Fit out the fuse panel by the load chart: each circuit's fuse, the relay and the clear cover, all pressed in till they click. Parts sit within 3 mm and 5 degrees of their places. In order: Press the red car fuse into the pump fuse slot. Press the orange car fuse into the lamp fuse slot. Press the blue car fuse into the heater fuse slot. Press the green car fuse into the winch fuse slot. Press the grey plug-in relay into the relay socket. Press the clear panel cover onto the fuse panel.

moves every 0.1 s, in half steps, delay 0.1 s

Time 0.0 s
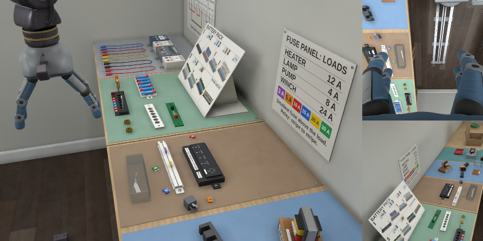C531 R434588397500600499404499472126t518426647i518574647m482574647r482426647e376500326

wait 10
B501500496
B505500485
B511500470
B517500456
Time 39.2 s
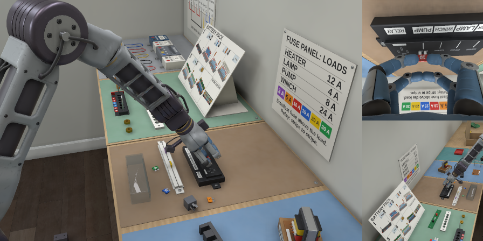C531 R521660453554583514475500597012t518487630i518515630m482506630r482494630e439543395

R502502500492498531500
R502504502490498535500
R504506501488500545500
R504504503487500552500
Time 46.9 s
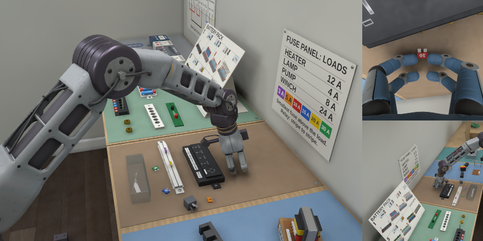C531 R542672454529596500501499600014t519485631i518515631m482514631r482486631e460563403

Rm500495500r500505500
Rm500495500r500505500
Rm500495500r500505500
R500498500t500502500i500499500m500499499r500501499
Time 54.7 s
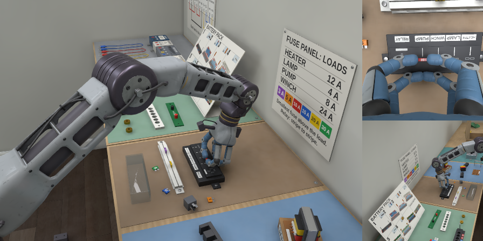C531 R520666454470595492474500596013t519485629i518515629m482506630r482494630e468573405

R498514500t500506498i500490496m500492495r500508495
R496508499t500502499i500496499m500497498r500503498
R496500499t500499500i500499500m500501500r500499500
R500496500i500501500
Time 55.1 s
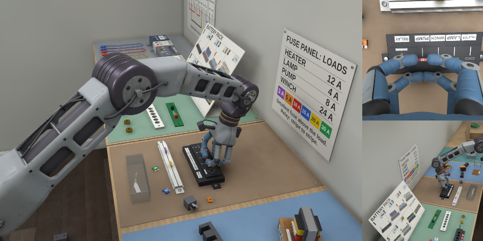C531 R520666454470595492474500597013t519485629i518515629m482506630r482494630e468574405

R504494501500500498500t500499500m500501500r500499500
R506490501505500485500t500498500i500502500m500501500r500499500
R504486501507500471500t500496500i500504500m500504500r500496500
R500480500511500459500t500497501i500504501m500508500r500492500
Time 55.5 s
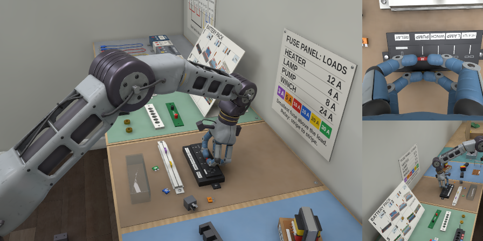C531 R520664454476597494474500597016t519484629i518516629m482508630r482492630e466571404

R502486502512500457500t500503502i500499502m500502501r500498501
R500488500508500469500t500507501i500496501
R500500500t500507501
R500504500t500505500i500495500m500498500
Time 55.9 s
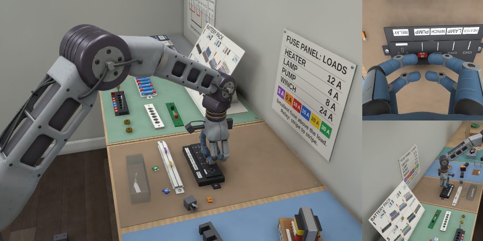C531 R521662454500600500474500596014t519486630i518516631m482511631r482489631e456558400

Ri500495500
R500504500t500500499i500499500m500498499r500502499
R500506500t500502498i500496497m500495497r500505497
R500514500t500499500i500499500m500500499r500501500
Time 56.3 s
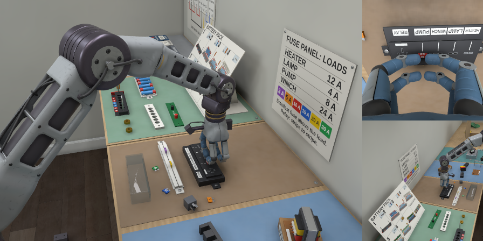C531 R521663454500600500474500596007t519489630i518512631m482509631r482490631e456557400

R500520500t500500501i500498501m500501501r500499501
R500522500
R500528500
Rt500498502i500502502m500500499r500500499
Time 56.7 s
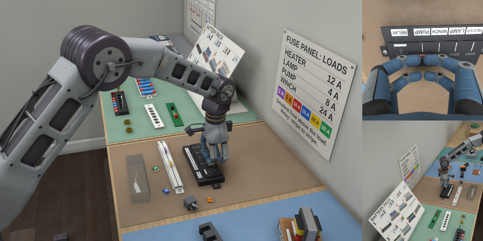C531 R521664454500600500474500596002t519491628i518509628m482509631r482491631e456558400

Rt500500502i500499501m500495497r500504497
Rt500501501i500497500m500492495r500508495
R498522500t500502502i500495500m500491495r500509495
hold
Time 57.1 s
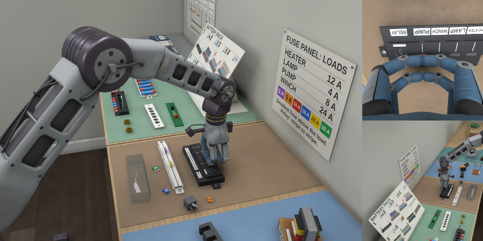C531 R521665454499600500474500596000t519493625i518506625m482506628r482494628e457559401

R498516500m500494497
R498512500i500497501m500495497r500505497
R498504500i500498501
R498494500500502498500t500500502i500498501m500496498r500504498
R499486496500506498500t500499502i500499502m500498499r500502499
R499480492501514496500i500499501m500499500
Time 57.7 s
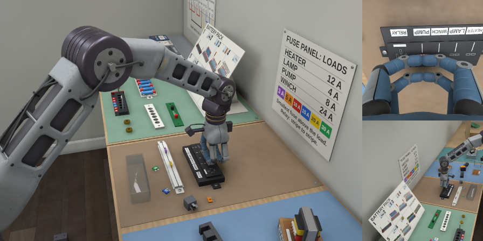C531 R521664454500600500474500597000t519493627i518506627m482506628r482494628e456558400

R500482480501538492500t500497501i500502501m500502500r500498500
R497486469502562486500t500493502i500508502m500508502r500492502
R496490457499582482500t500490503i500512502m500511502r500489502
R492494452495594481500t500492502m500510502r500490502
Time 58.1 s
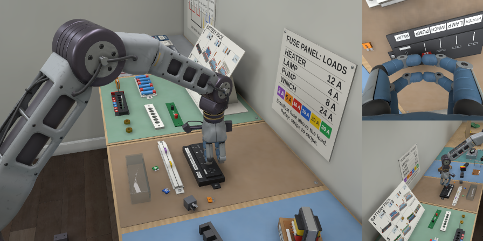C531 R521661450505600500499500600002t519490629i518508629m482508629r482492629e453553397

R490498452493602481500
R488498453489604482500m500503500r500497500
R488498455484604485500
R487498457482604487500
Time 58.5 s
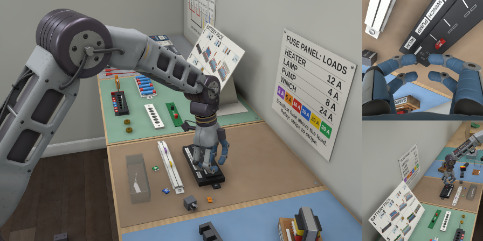C531 R519660440515598487564500577020t519482631i518518631m482518631r482482631e449549395

R487500461479604490500
R484502463479602494500
R486508465478602498500
R488506465477604502500
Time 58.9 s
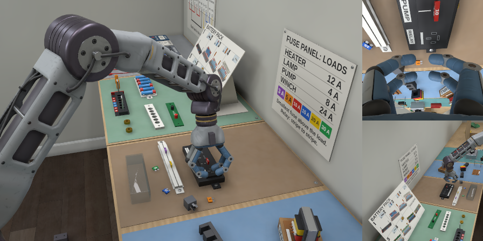C531 R516660431504594465599501514020t519482631i518518631m482518631r482482631e452553399

R491510468479604506500
R491510468480602511500
R493510470483602515500
R495510471485600518500
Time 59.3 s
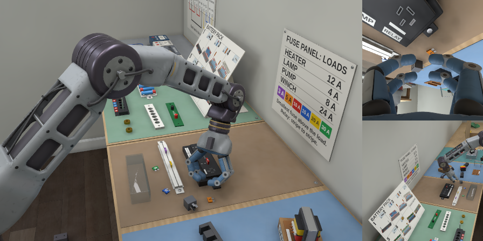C531 R513661424472587459583500444020t519482631i518518631m482518631r482482631e463563399

R497512473489594518500
R498512477493582517500
R499514482496558511500
R500512490499532508500
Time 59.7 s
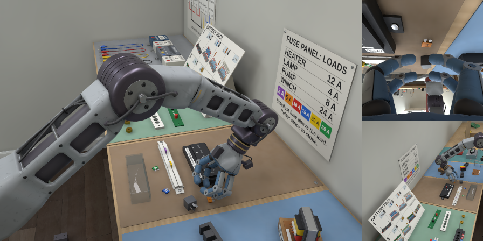C531 R511663419441579482530500405020t519482631i518518631m482518631r482482631e474570391

R500508498499514504500
hold
hold
hold
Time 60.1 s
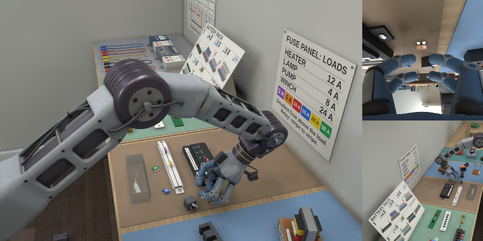C531 R511665418436576490515500401020t519482631i518518631m482518631r482482631e476571388

R496504499
R494510499
R494514501
R494516501500498500500
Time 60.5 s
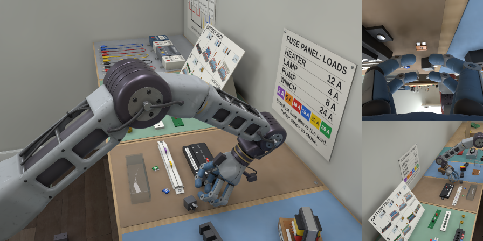C531 R510666418436576490515500401020t519482631i518518631m482518631r482482631e476571388

R496518501
R498518500t500503500i500498500m500498500r500502500
R500514500t500507500i500495500m500495500r500505500
R500506500m500495500
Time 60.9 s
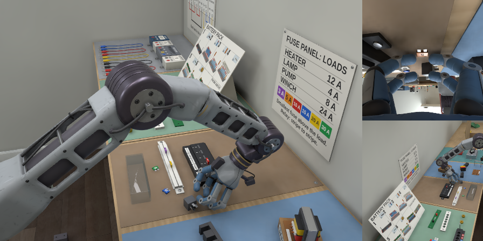C531 R510669418436576490516500401018t519483631i518517631m482518631r482482631e476572389

Rt500504500i500495500m500495500r500505500
Rt500497500i500500499m500495500r500505500
Ri500500499m500495500r500505500
Rm500495500r500505500
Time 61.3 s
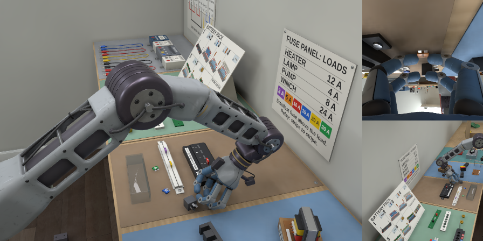C531 R510670418437577490516500401014t518485631i518516631m482512631r482488631e476572389

Rt500499500m500495500r500505500
Rm500495500r500505500
Rt500501500i500499500m500498499r500501499
R500498500t500503499i500495498m500496497r500503497
R500492500r500504496
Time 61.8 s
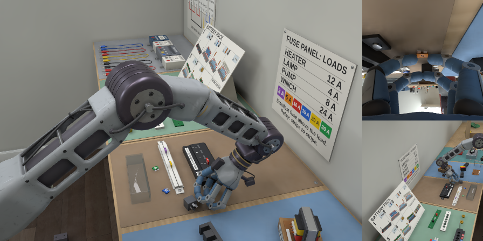C531 R510670418436577490516500401015t518485630i518516630m482507631r482493631e477572389

R500486500t500504499i500494498m500496497r500505497
R500482500i500497500r500504499
R500482500t500502500i500498500m500496498r500505499
R500488500t500500501i500502502m500500501r500500501
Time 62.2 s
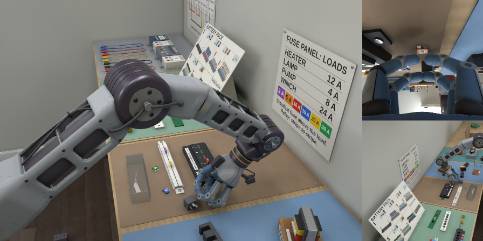C531 R510667418436576490516500401006t518488629i518511628m482506630r482494629e476571389

Rt500503502i500498502m500498501r500502501
Rt500504501i500497502
Rt500505501
Rt500505500i500495500
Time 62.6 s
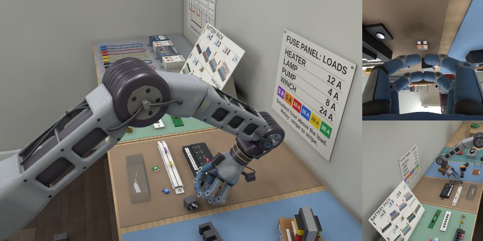C531 R510666418436576490516500401003t518491631i518510630m482507631r482493632e475571389

Rt500500499i500499499m500497498r500503498
Rt500501499i500497498m500494497r500506497
Rt500499499i500499498m500497497r500503497
R500498500t500494500i500505500m500504499r500496499
R500496500t500489500i500510500m500511499r500489499
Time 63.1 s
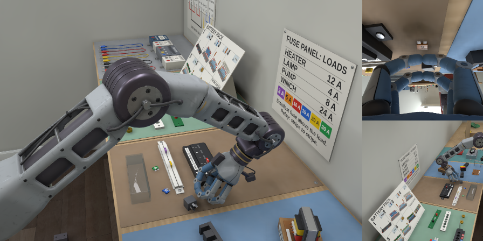C531 R510666418436576490516500401000t518493630i518507630m482506631r482494631e475571389

R500494500t500489501i500511501m500512500r500488500
R500494500
R500494500
R500496500
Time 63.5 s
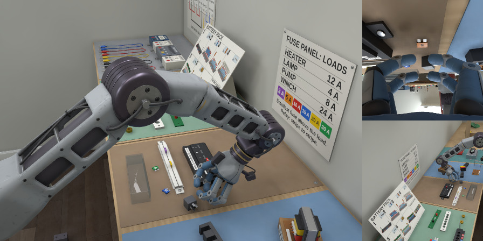C531 R510665418436576490516500401020t518482631i518518631m482518631r482483631e475570388

R500496500
hold
hold
hold
